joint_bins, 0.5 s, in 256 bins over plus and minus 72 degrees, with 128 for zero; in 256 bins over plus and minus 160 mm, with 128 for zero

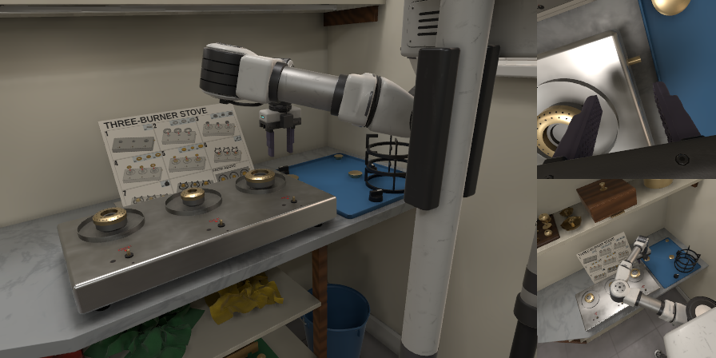R joints -52 103 93 104 81 82 -51, 754 0 969, 7 0 -100, 0 -100 0, 52. Torso joints 663. Base. Camera -146 518 1269, 83 -44 -35, -48 -87 -6

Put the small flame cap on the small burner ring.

157 124 134 110 138 121 121 95 128 128 128 128
